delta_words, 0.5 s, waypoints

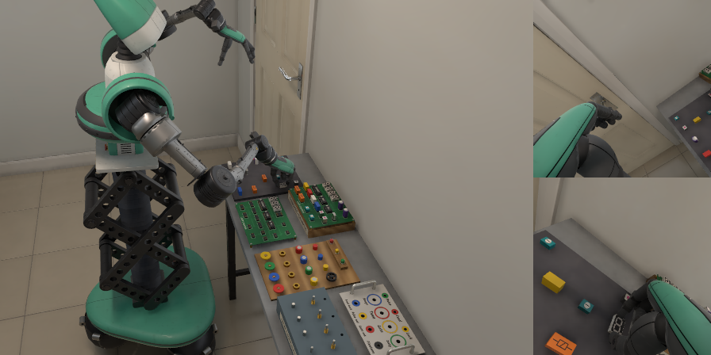R 86 1099 1477, 1 100 1, 96 -1 29, 11, tips 15 29 124, 15 66 125, 7 43 66, -10 40 59, -21 40 53. L -94 729 1718, 0 100 0, -96 0 -27, 96, tips 15 12 123, 21 -106 124, 4 -106 125, -13 -107 122, -28 -104 102. Base. Camera 1119, 1 59 81, 100 -2 0

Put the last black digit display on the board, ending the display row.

R left 4 down 5 near 2 tipaway 0 close 11t501510497i501491498m500501498r499502497l500502497 L right 0 tipaway 0 B500500500
